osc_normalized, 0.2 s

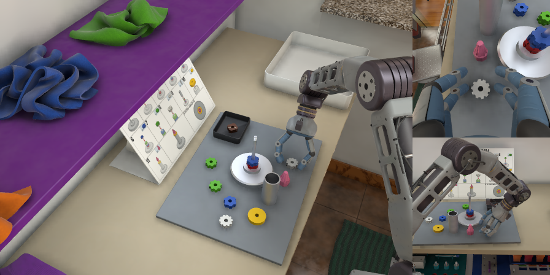R 570 -445 882, 15 60 -79, 97 -24 0, 49, tips 18 -32 147, 18 33 147, -18 33 147, -18 -33 147. Base. Camera 669 422 1821, 14 -69 -71, -98 -19 -1

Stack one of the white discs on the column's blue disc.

[-0.003, -0.002, -0.010, 0.000, 0.000, 0.000, 0.37, 0.000, -0.013, 0.000, 0.000, 0.003, 0.000, 0.000, 0.004, -0.001, 0.000, -0.003, 0.000, 0.000, 0.000, 0.000]
